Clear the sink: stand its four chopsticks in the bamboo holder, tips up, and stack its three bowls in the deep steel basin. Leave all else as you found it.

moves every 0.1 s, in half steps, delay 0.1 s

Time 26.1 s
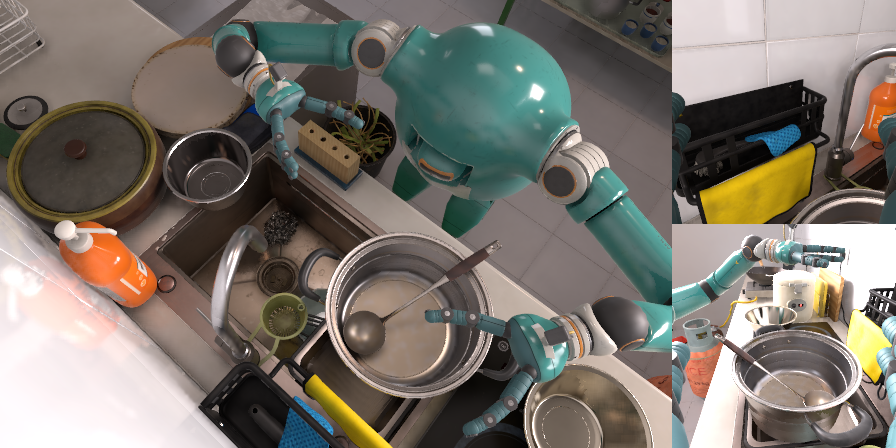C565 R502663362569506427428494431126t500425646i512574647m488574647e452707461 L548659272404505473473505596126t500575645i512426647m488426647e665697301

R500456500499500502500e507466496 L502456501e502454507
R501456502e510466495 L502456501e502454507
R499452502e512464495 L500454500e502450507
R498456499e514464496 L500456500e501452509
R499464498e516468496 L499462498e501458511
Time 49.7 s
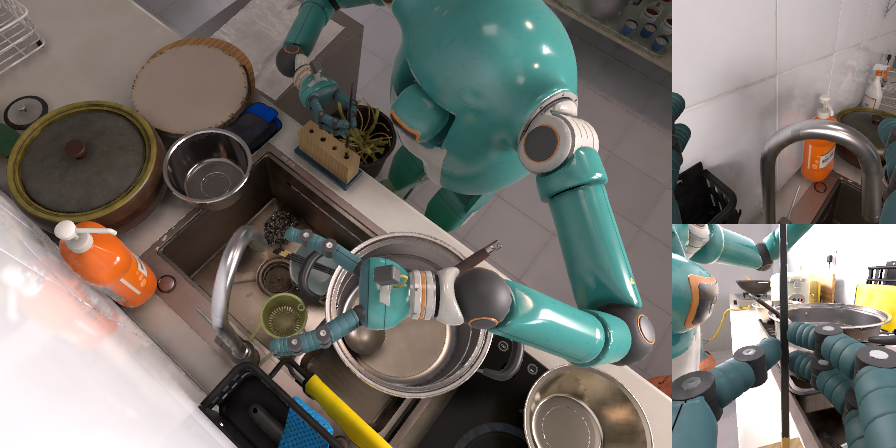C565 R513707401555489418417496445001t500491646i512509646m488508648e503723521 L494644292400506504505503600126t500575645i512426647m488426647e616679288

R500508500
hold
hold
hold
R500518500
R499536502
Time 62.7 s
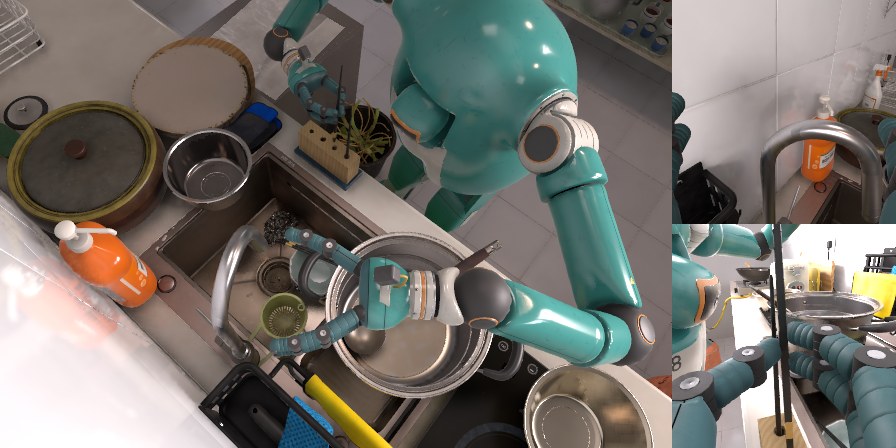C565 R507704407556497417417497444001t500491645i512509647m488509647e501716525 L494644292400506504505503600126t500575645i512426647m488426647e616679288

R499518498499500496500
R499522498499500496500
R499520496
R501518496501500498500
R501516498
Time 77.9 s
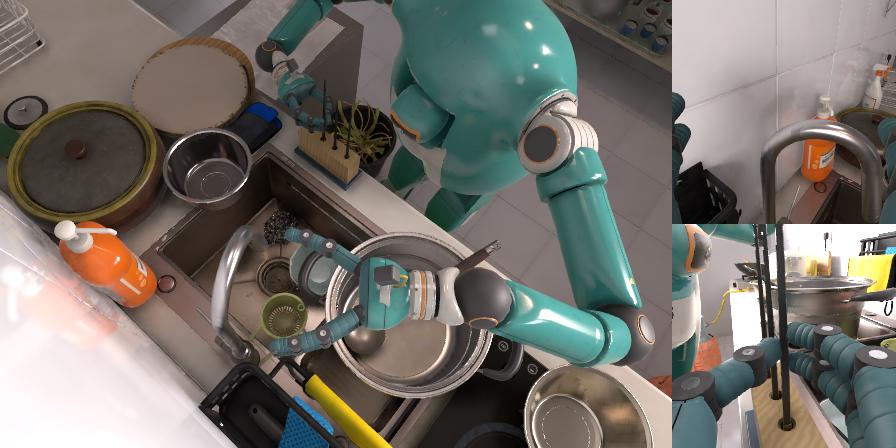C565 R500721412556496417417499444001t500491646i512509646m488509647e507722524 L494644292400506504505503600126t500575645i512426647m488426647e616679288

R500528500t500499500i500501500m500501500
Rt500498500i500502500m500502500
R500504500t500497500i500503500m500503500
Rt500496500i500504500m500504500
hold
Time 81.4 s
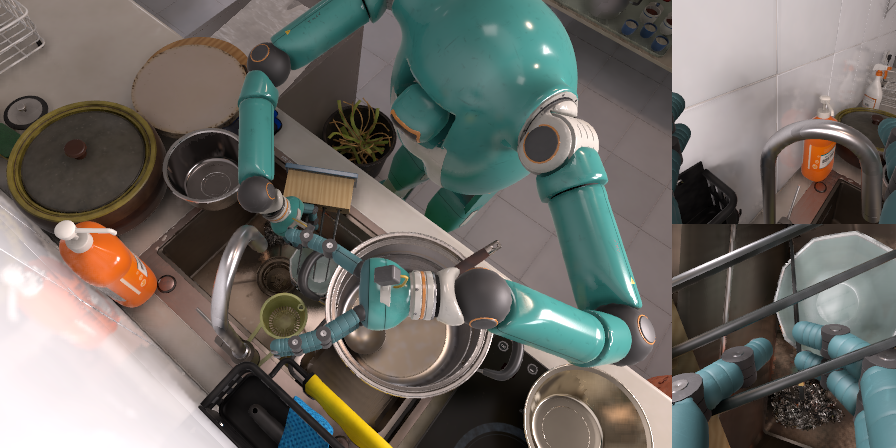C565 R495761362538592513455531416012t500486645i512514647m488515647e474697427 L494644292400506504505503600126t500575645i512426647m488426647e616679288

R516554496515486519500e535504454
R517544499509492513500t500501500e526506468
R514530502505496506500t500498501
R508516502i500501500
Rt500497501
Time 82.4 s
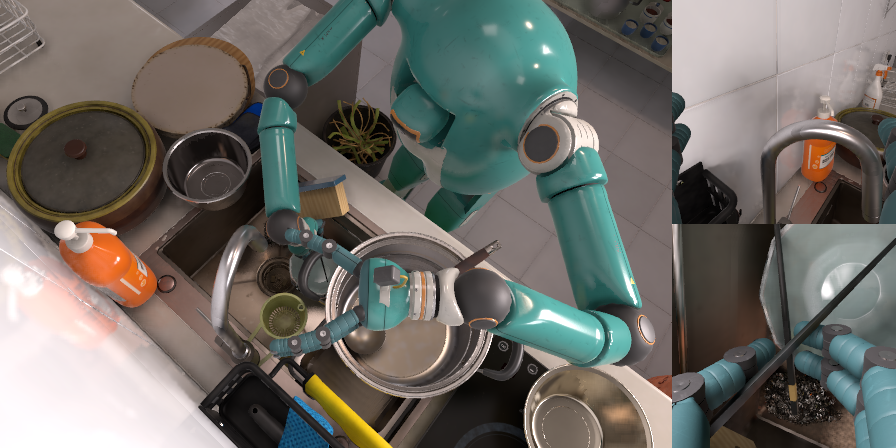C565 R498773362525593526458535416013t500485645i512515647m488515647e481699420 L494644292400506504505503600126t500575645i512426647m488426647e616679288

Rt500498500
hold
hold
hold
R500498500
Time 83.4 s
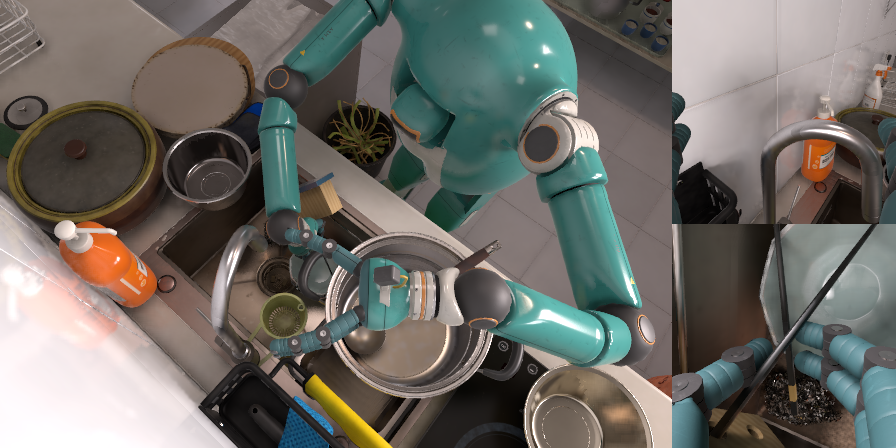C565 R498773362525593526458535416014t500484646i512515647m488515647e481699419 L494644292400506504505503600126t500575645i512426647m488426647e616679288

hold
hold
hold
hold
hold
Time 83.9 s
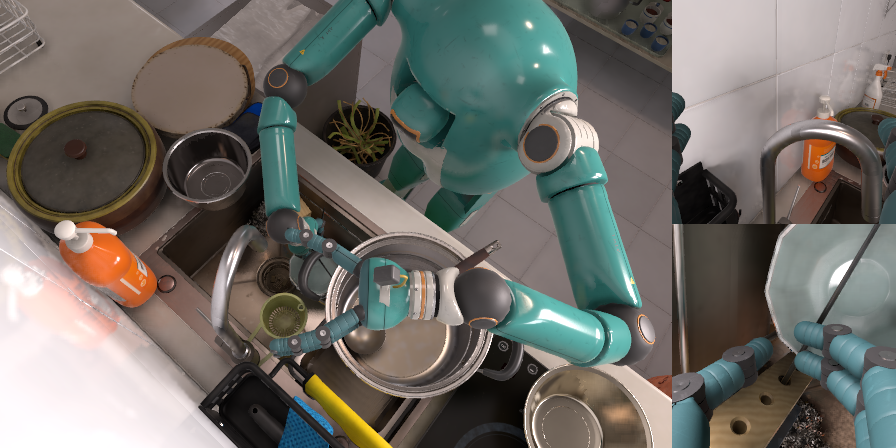C565 R498773362525593526458534416014t500484646i512515647m488515647e481699420 L494644292400506504505503600126t500575645i512426647m488426647e616679288

hold
hold
hold
hold
hold
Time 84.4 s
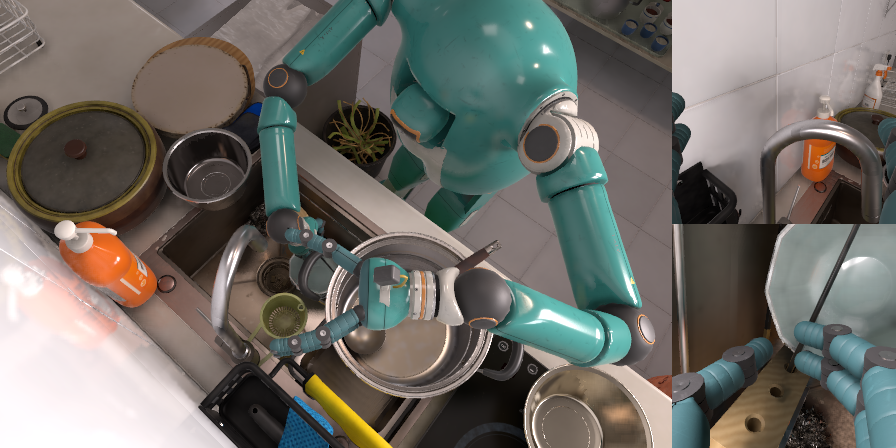C565 R498773362525593526458534416014t500484646i512515647m488515647e481699420 L494644292400506504505503600126t500575645i512426647m488426647e616679288

hold
hold
hold
hold
hold
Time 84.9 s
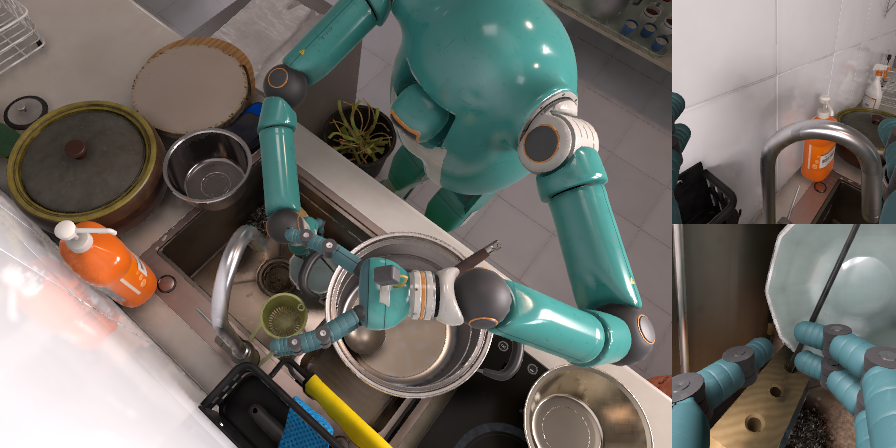C565 R498773362525593526458534416014t500484646i512515647m488515647e481699420 L494644292400506504505503600126t500575645i512426647m488426647e616679288

hold
hold
R500494500t500498500i500502500m500502500
R498484501t500497500i500503500m500503500
R494468500t500489500i500511500m500511500
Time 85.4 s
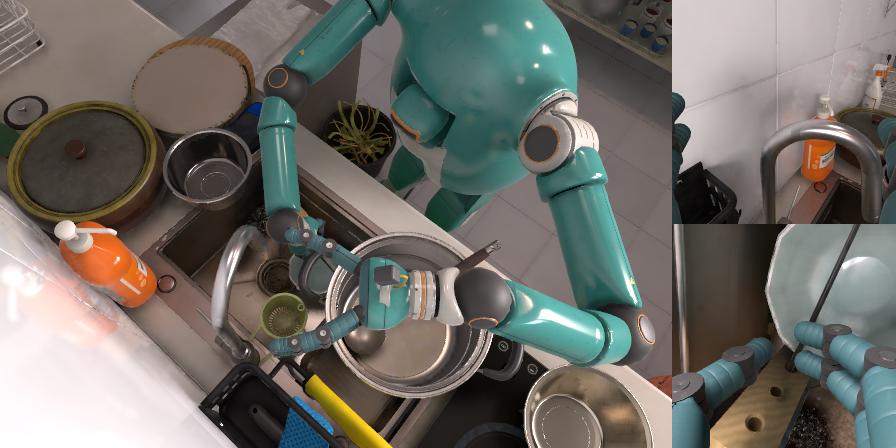C565 R498772362525593526458534416016t500483646i512516647m488515647e480699420 L494644292400506504505503600126t500575645i512426647m488426647e616679288

R492458500t500498500i500503500m500503500
R491452501t500492499i500509500m500509500
R493452502501500502500t500487499i500514500m500514500
R493458504502504507500t500485500i500515500m500515500
R491468508505510510500t500489500
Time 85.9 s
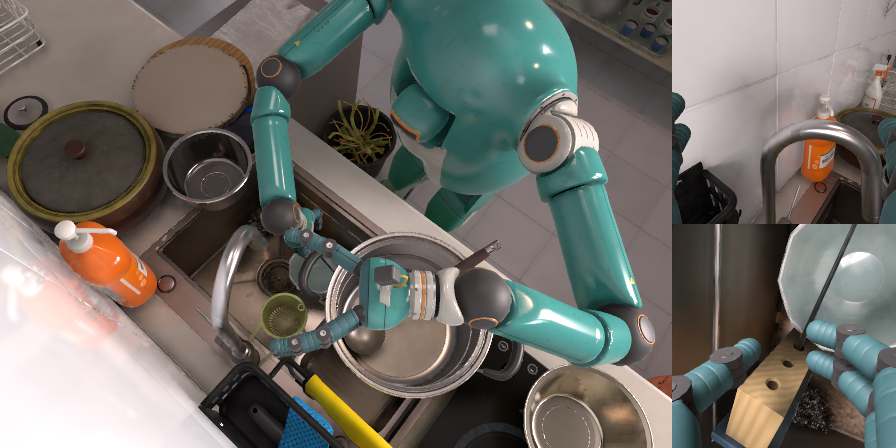C565 R496761363524594526457534416042t500470646i512529647m488529647e476693422 L494644292400506504505503600126t500575645i512426647m488426647e616679288

R490482514508516515500
R491492516511518520500
R491496516512520522500
R489496515511520524500
R491496516511522524500
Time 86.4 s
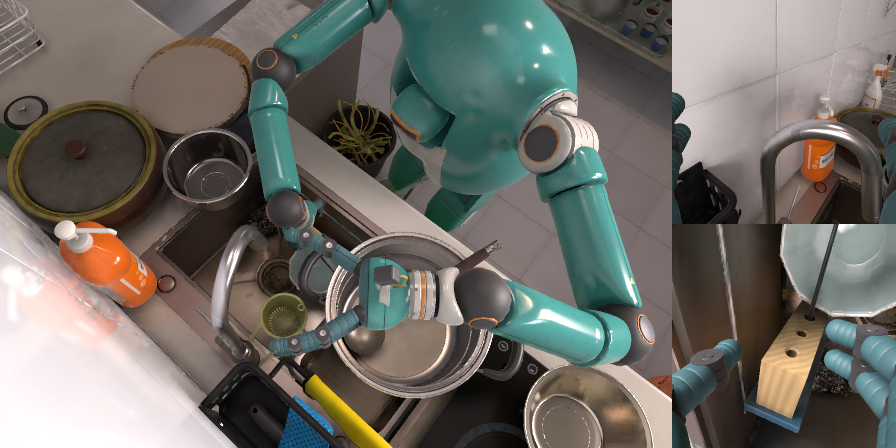C565 R493757366512594531439531427057t500462646i512536647m488536647e475690422 L494644292400506504505503600126t500575645i512426647m488426647e616679288

R491496516512522522500e500484492
R491496516512520522500
R491498514510518522500
R495500511508514515500
R496498507505508510500
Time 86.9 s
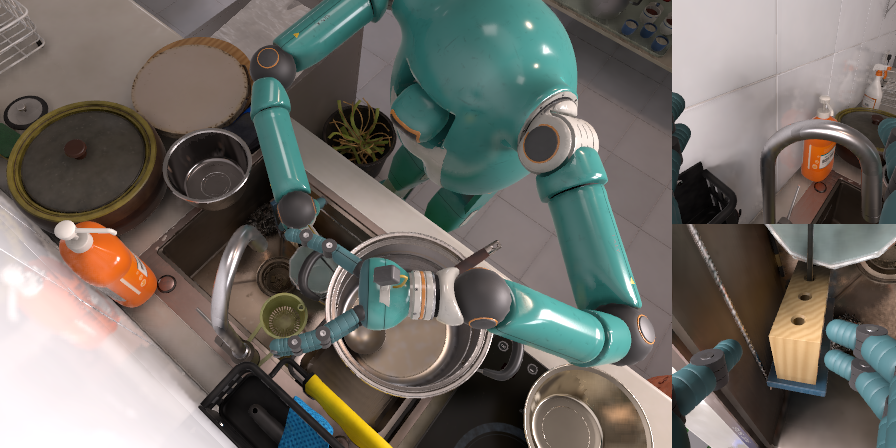C565 R490756371499592539421523443057t500462646i512536647m488536647e476687420 L494644292400506504505503600126t500575645i512426647m488426647e616679288

R497498503503504505500
R500500500
hold
hold
R499508502
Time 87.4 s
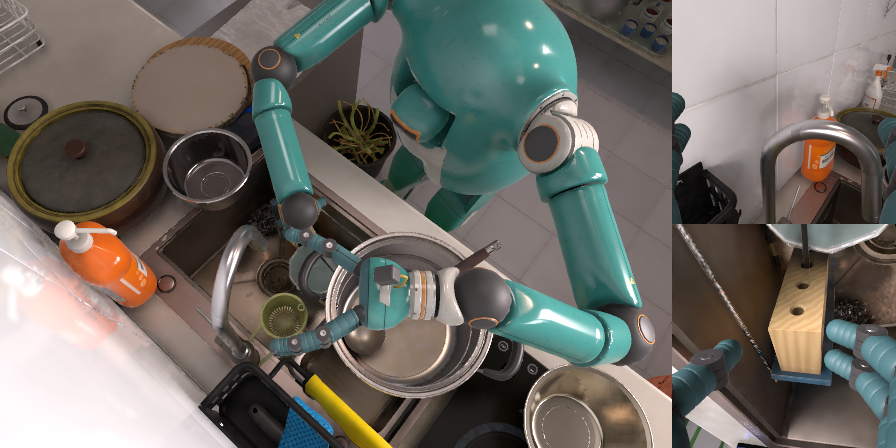C565 R490756371498592540419522446057t500462646i512536647m488536647e476687419 L494644292400506504505503600126t500575645i512426647m488426647e616679288

R497518503
R494528506502500499500
R493536508502502499500
R493542510
R490544512t500501500i500499500m500499500
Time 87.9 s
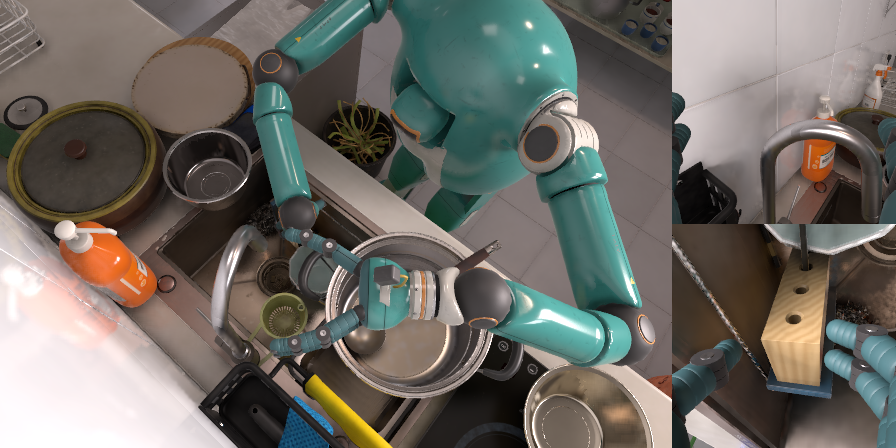C565 R489763373499591541418523447057t500462646i512536647m488536647e477691420 L494644292400506504505503600126t500575645i512426647m488426647e616679288

R488546511
R490546512
R493538510t500501500i500499500
R493532508
R494522506
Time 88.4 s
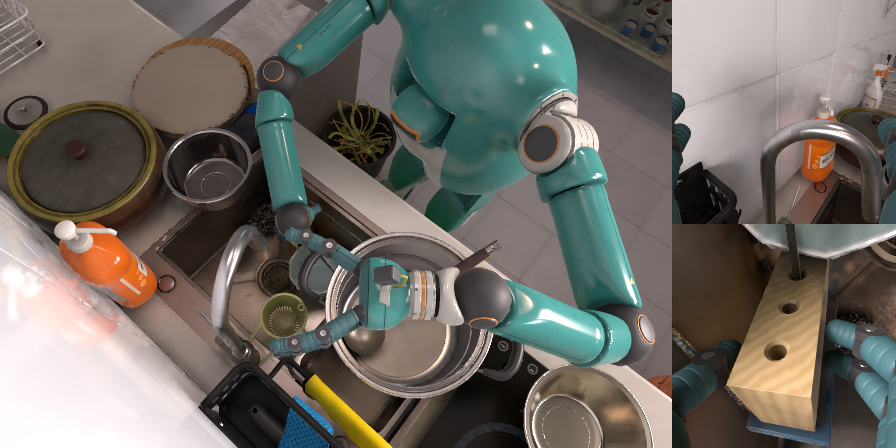C565 R486775376498591542418523447056t500463646i512536647m488536647e478697422 L494644292400506504505503600126t500575645i512426647m488426647e616679288

R496516505
hold
hold
Rt500505500i500496500m500495500
Ri500495500
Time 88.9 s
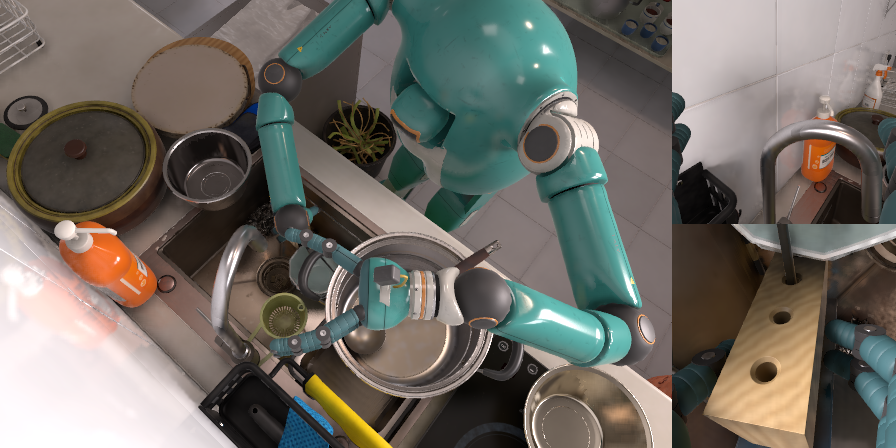C565 R485777377498591541418523447054t500464646i512535647m488535647e478698422 L494644292400506504505503600126t500575645i512426647m488426647e616679288

Rt500505500i500495500m500494500
Rt500506500i500495500m500494500
Rt500506500i500498500m500499500
Rt500506499i500500499m500500499
Rt500507498i500494499m500493498
Rt500519494i500483496m500482495
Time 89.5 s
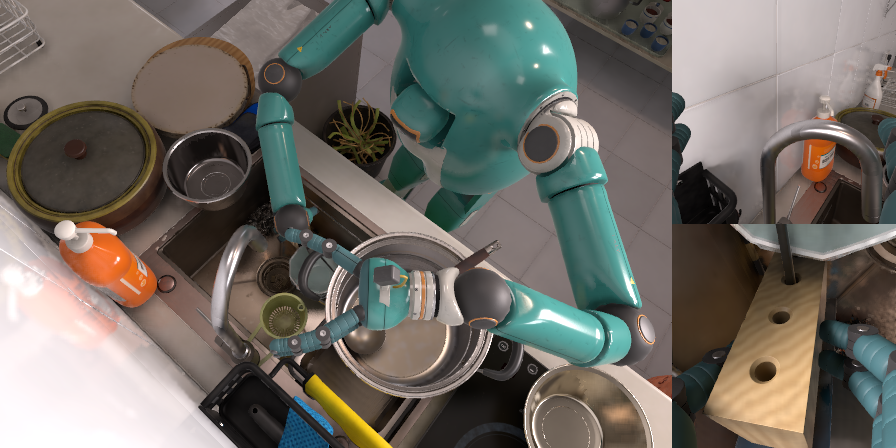C565 R485777377498591541418523447041t500472646i512530647m488530647e478698422 L494644292400506504505503600126t500575645i512426647m488426647e616679288

Rt500529487i500474492m500473491
Rt500532486i500473491m500472491
Rt500532485i500473491m500472491
R500500500
Rt500531486
hold
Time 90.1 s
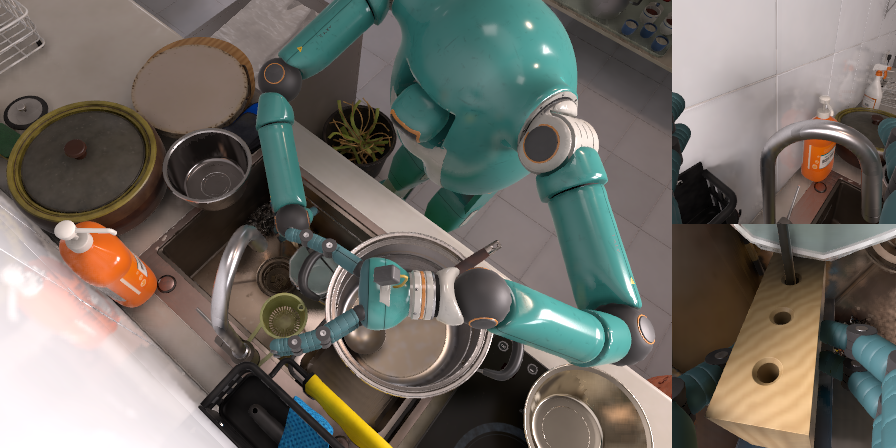C565 R485777377498591541419522447039t500473645i512530646m488529646e478698422 L494644292400506504505503600126t500575645i512426647m488426647e616679288

R500500500501500498500
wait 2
R500496500
R498490501
R496480501
R494470500
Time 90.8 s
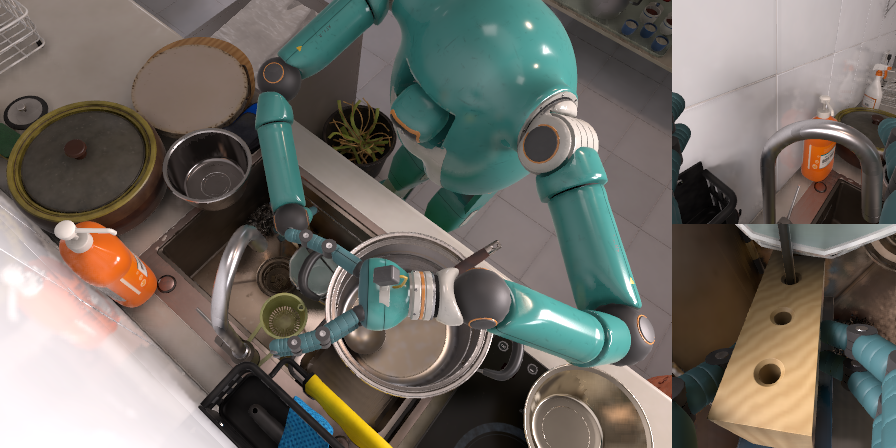C565 R485775377499591541419523447039t500473645i512530646m488529647e477697423 L494644292400506504505503600126t500575645i512426647m488426647e616679288

R492462498e487472500
R492456498
R493462496
R496472499
R498484499
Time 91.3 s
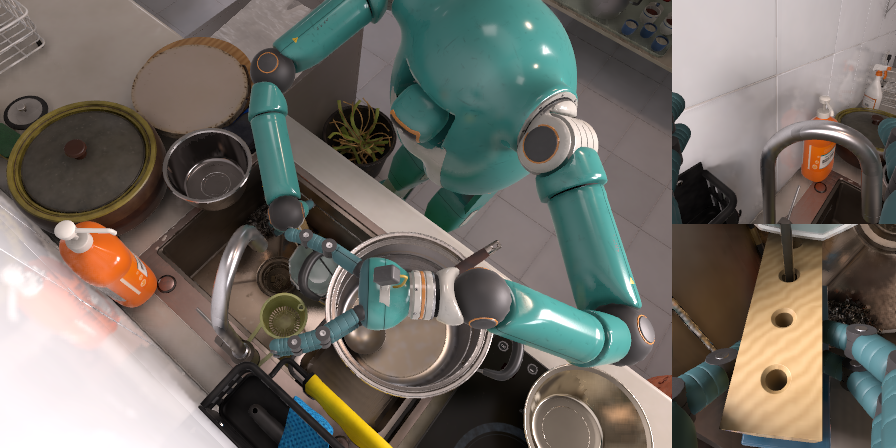C565 R483767377499591541419523447038t500474645i512530646m488529646e474692424 L494644292400506504505503600126t500575645i512426647m488426647e616679288

hold
R501496498
hold
hold
hold
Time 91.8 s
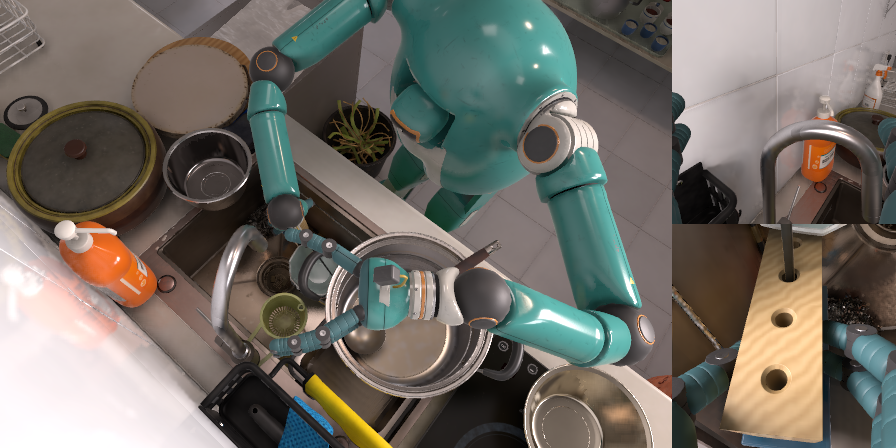C565 R483766377499591541419523447038t500474645i512529646m488529646e474691424 L494644292400506504505503600126t500575645i512426647m488426647e616679288

hold
hold
hold
R500496500501500502500
R498496499503500505500
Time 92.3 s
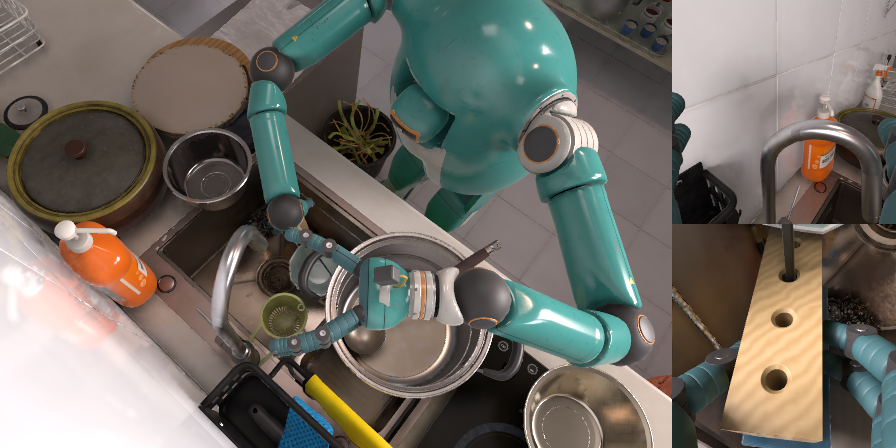C565 R483766377498591541418523447038t500474645i512529646m488529647e474691423 L494644292400506504505503600126t500575645i512426647m488426647e616679288

R496492499506500508500
R496490501510500509500
R496484501507500511500
R495476503503500509500
R497462503498500506500
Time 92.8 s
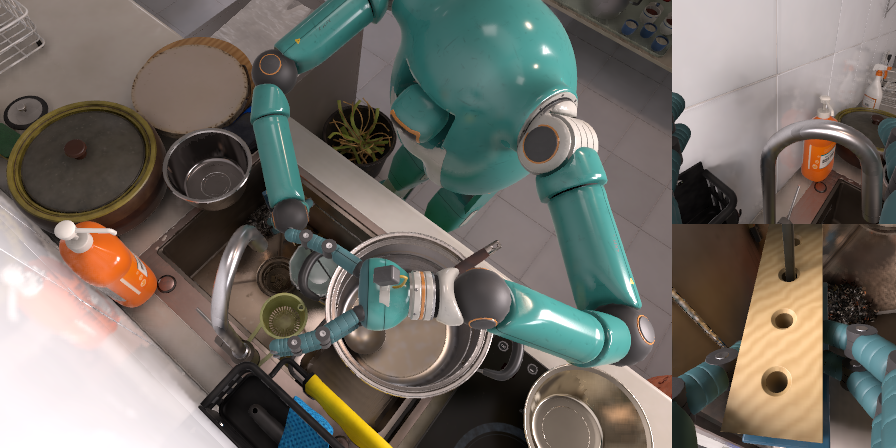C565 R481763377491588546417519448038t500474645i512530646m488529647e476690421 L494644292400506504505503600126t500575645i512426647m488426647e616679288

R499452504491498501500
R502440507484498499500
R505432510480498498500
R509422511478498497500e463456552
R510418514477498499500t500530487i500472490e465452552
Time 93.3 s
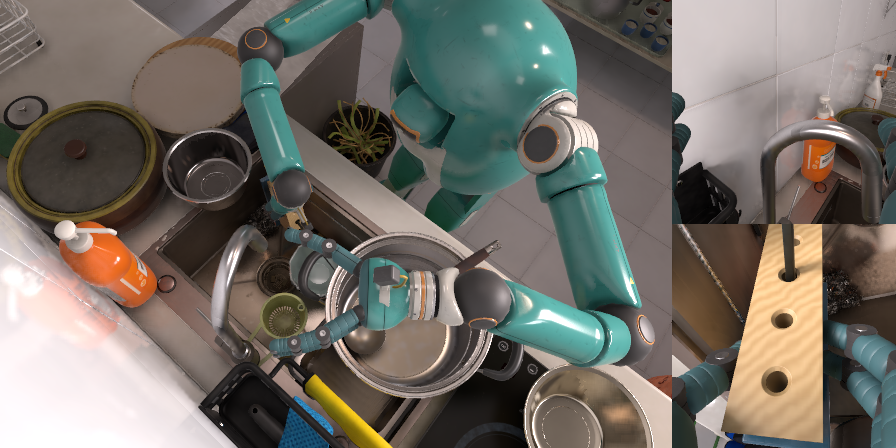C565 R482748379491594532418511444038t500474645i512529646m488529647e467681431 L494644292400506505505503600126t500575645i512426647m488426647e616679288

R509416513477498501500e470454551
R508418515477498499500e476458551
R507418512478496495500e480460552
R505424512480494492500e482466553
R503434511479494487500e483476555
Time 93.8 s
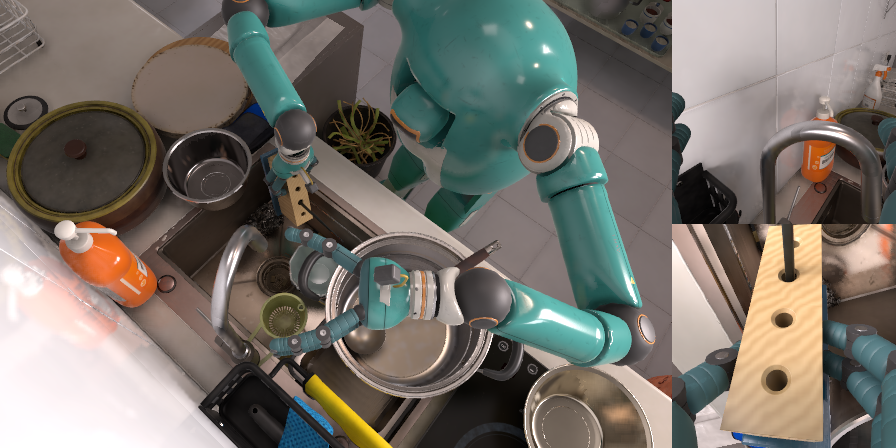C565 R484727382493599510420500440038t500474645i512529646m488529647e460670445 L494644292400506505505503600126t500575645i512426647m488426647e616679288

R501438511478494483500e486484560
R501448511479492479500e488492559
R501458511480492477500e491498556
R503468511482492476500e494506555
R505474512482492476500e496510553
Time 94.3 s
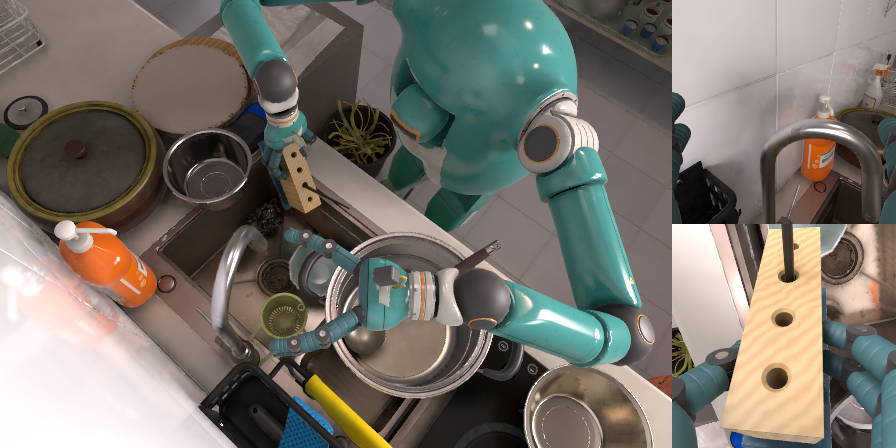C565 R485715384512599491425503434038t500474645i512529646m488529647e458669461 L494644292400506505505503600126t500575645i512426647m488426647e616679288

R508482515482492476500e498516554
R509488519482492476500e500520554
R511490524482492476500e503522557
R515496527483492474500e505524560
R517498532483492474500e508526563
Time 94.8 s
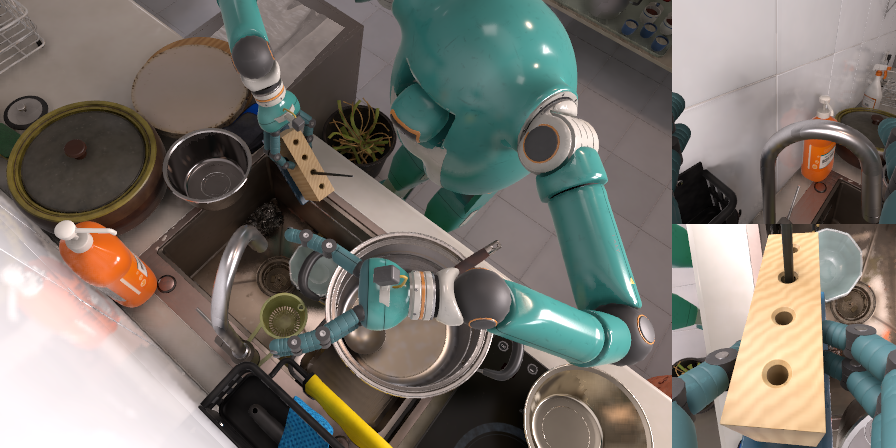C565 R489713389535591477431508428038t500474645i512529646m488529647e458675476 L494644292400506505505503600126t500575645i512426647m488426647e616679288

R518502537482492476500e513526567
R519504541480492477500e518526572
R518508545480492477500e521526574
R519510548480492475500e525526575
R518510550480492475500e530522572
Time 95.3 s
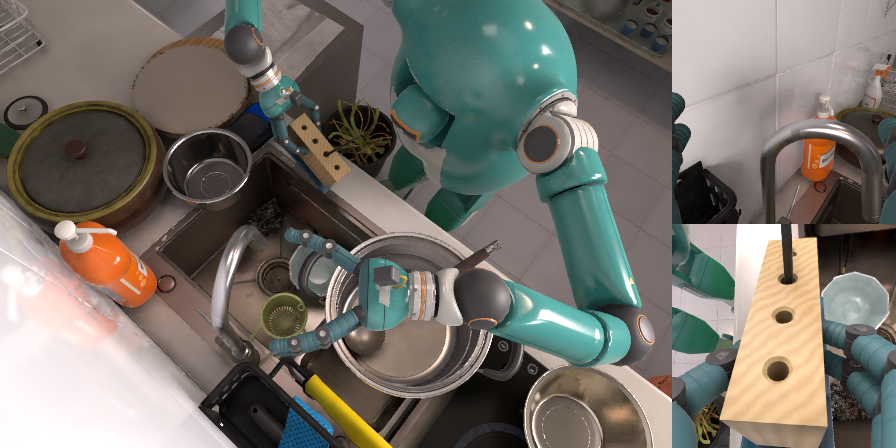C565 R494715400556576465439509421038t500474645i512529646m488529647e463682495 L494644292400506505505503600126t500575645i512426647m488426647e616679288

R516514551480492477500e533520569
R514518548481492480500e533520562
R512520541484494483500e530518551
R510518535488494486500e524514537
R508512523491496489500
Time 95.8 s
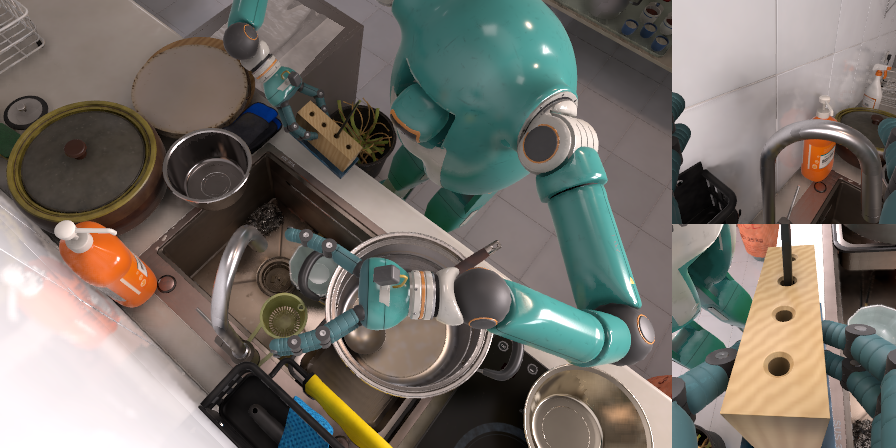C565 R498720412569559459445506417038t500474645i512529646m488529646e471687510 L494644292400506505505503600126t500575645i512426647m488426647e616679288

R504508514
R500502506497498497500
R499500502
hold
hold
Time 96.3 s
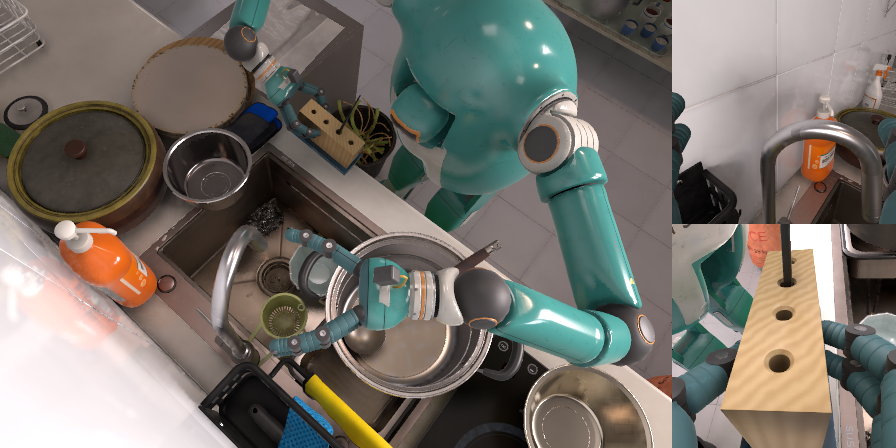C565 R498721414572556458447506416038t500474645i512529646m488529646e472688511 L494644292400506504505503600126t500575645i512426647m488426647e616679288

R500502500499502498500
R500510500495502494500
R498520501491504489500
R498528501488504486500
R498534501486504483500
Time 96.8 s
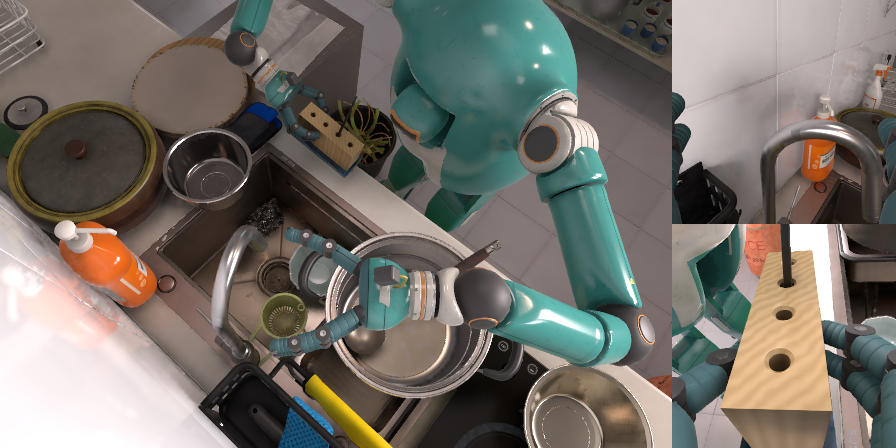C565 R498726414574549454445505417038t500474645i512529646m488529646e475693513 L494644292400506504505503600126t500575645i512426647m488426647e616679288

R500536500486506483500
R500534500490506486500
R500530500493504489500
R498526499
R499522502497500497500
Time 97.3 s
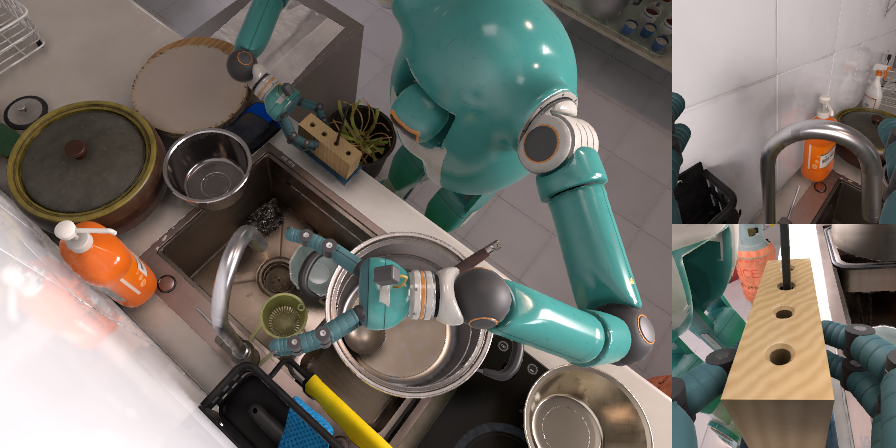C565 R498735414577537447442504419038t500474645i512528646m488529646e479702514 L494644292400506504505503600126t500575645i512426647m488426647e616679288

R500514500
R500508500
R500502500
hold
hold
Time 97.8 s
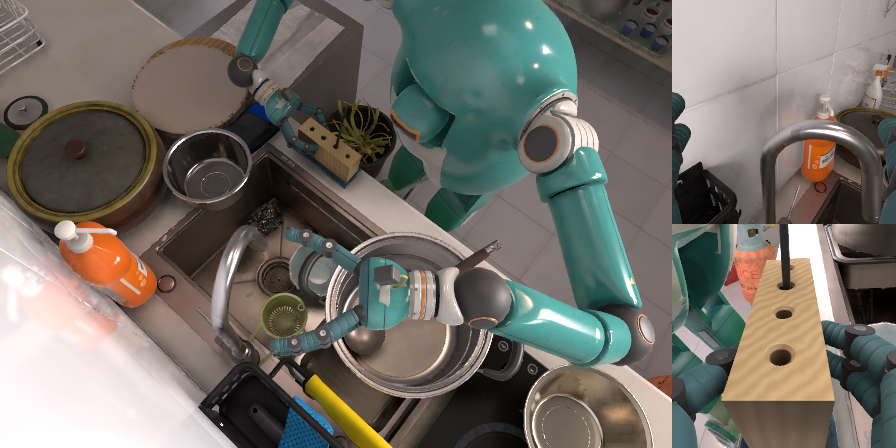C565 R498737414577536447442503418038t500474645i512528646m488529646e480703514 L494644292400506504505503600126t500575645i512426647m488426647e616679288

R500498500
R500502500
R500506500
R500506500
R500506500
R500506500
R502506501
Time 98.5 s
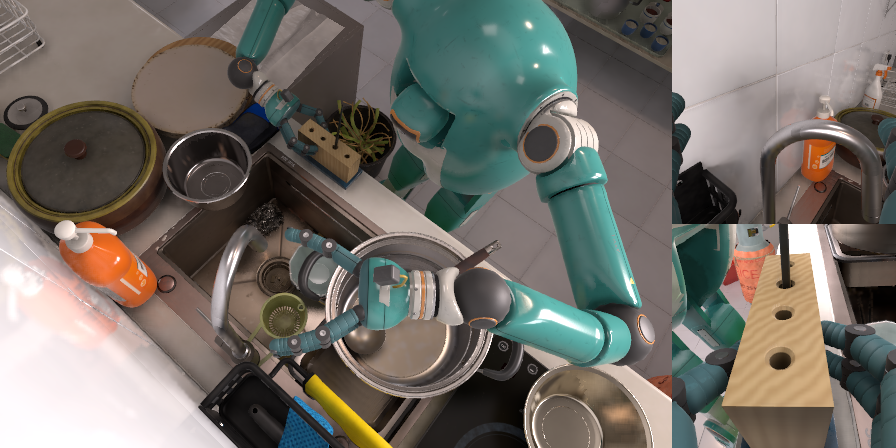C565 R498739414577536447442503418038t500474645i512528646m488528646e480705513 L494644292400506504505503600126t500575645i512426647m488426647e616679288

R501506498
R501506498
R500498500
hold
hold
